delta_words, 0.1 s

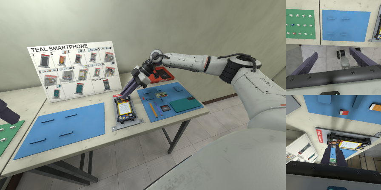R -106 351 390, -67 70 -22, 31 0 -95, 18. L -385 200 104, 0 100 0, 88 0 48, 128. Head -28 42. Camera 408, 0 67 74, 100 0 0

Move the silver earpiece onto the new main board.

R right 28 up 18 away 10 tipaway 0 L right 0
